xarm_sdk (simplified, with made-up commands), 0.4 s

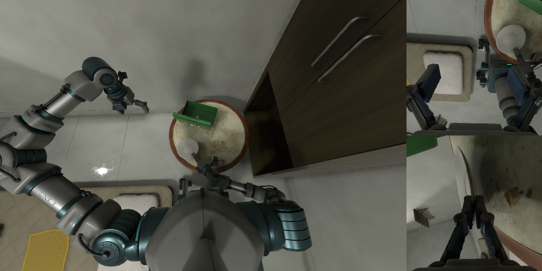R 383 48 561, 76 53 -38, -31 -22 -92, 3. L 508 281 936, 0 0 -100, 0 -100 0, 96. Camera 178 -1 1460, 36 -2 -93, -6 -100 0
right.set_servo_cartesian([382.7, 48.4, 561.0, -112.4, 0.1, -54.8])
right.set_gripper_position(24)
left.set_servo_cartesian([507.5, 280.6, 935.7, 179.9, 0.1, 0.0])
left.set_gripper_position(850)

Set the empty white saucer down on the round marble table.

right.set_servo_cartesian([383.9, 45.3, 546.4, -112.2, 0.0, -54.9])
right.set_gripper_position(0)
left.set_servo_cartesian([507.6, 280.6, 935.9, 180.0, 0.1, 0.0])
